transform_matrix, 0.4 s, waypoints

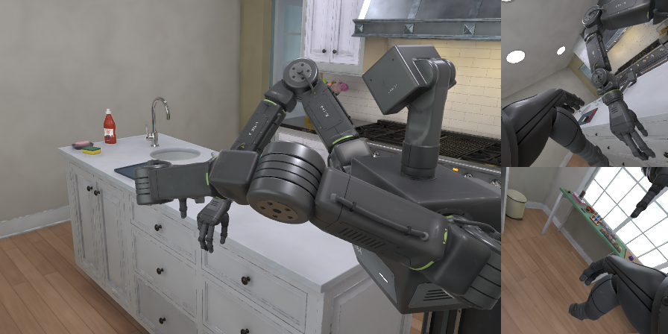R 405 -285 200, 0 0 -100, 71 70 0, 40, tips 13 13 105, 19 65 106, 6 66 105, -8 34 55, -18 32 50. L 474 -223 357, -18 -56 -81, 23 78 -58, 81, tips 13 11 103, 18 -89 104, 3 -90 105, -10 -89 102, -24 -88 86. Base. Camera 504 723 711, -17 -94 -29, -98 17 2
right matrix: -0.703 0.711 0.002 0.405 0.711 0.703 0.000 -0.285 -0.002 0.002 -1.000 0.200; gripper: 0.040; thumb: 0.013 0.013 0.105; index: 0.019 0.065 0.106; middle: 0.006 0.066 0.105; ring: -0.008 0.034 0.055; little: -0.018 0.032 0.050
left matrix: -0.957 0.231 -0.176 0.474 0.291 0.778 -0.557 -0.223 0.008 -0.585 -0.811 0.357; gripper: 0.081; thumb: 0.013 0.011 0.103; index: 0.018 -0.089 0.104; middle: 0.003 -0.090 0.105; ring: -0.010 -0.089 0.102; little: -0.024 -0.088 0.086
base: 0.000 0.000 0.000

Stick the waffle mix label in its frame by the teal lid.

right matrix: -0.703 0.711 0.001 0.406 0.711 0.703 0.000 -0.284 -0.001 0.001 -1.000 0.200; little: -0.018 0.033 0.050
left matrix: -0.957 0.231 -0.177 0.475 0.291 0.777 -0.558 -0.223 0.009 -0.585 -0.811 0.357; index: 0.018 -0.089 0.105; middle: 0.004 -0.089 0.105; ring: -0.010 -0.090 0.102; little: -0.023 -0.087 0.086
base: 0.100 0.000 -0.227
